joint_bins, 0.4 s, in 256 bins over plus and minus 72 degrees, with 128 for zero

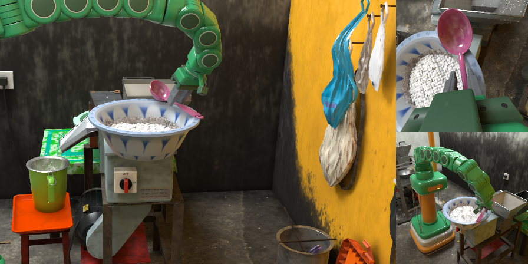R joints 20 25 -14 6 33 34 -110, 757 129 836, -37 39 -84, 87 46 -17, 25. Camera 479 -1682 1398, 18 92 -34, 98 -18 5

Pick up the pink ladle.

128 128 127 129 129 127 127 4
